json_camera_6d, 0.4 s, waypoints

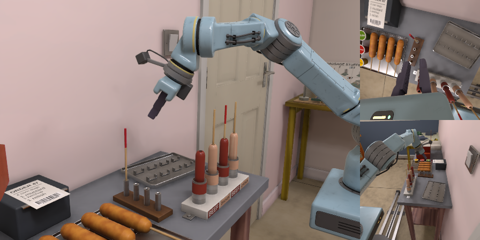R -56 -22 749, -52 81 28, 14 -24 96, 20. Base. Camera 386, 1 -97 -24
{"arm": {"position": [-0.056, -0.022, 0.749], "rotation": [-0.845, -0.534, -0.009, 0.142, -0.242, 0.960], "gripper": 0.020}, "base": [0.000, 0.000, 0.000]}

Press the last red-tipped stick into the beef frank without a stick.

{"arm": {"position": [-0.102, 0.005, 0.752], "rotation": [-0.840, -0.542, -0.003, 0.152, -0.240, 0.959], "gripper": 0.020}, "base": [0.000, 0.000, 0.000]}
